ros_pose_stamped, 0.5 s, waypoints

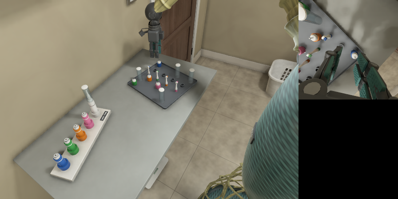R 739 -475 119, 0 1 -100, 19 -98 -1, 39. Base. Camera 291 367 724, 37 -59 -72, -88 -46 -7
pose: {position: {x: 0.7386, y: -0.4754, z: 0.1187}, orientation: {x: -0.995, y: -0.095, z: 0.000, w: 0.003}}
gripper: {position: 0.0389}
base: {forward: 0.0000, left: 0.0000, turn_left: 0.000}

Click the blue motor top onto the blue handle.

pose: {position: {x: 0.7330, y: -0.5038, z: 0.0891}, orientation: {x: -0.996, y: -0.095, z: 0.000, w: 0.000}}
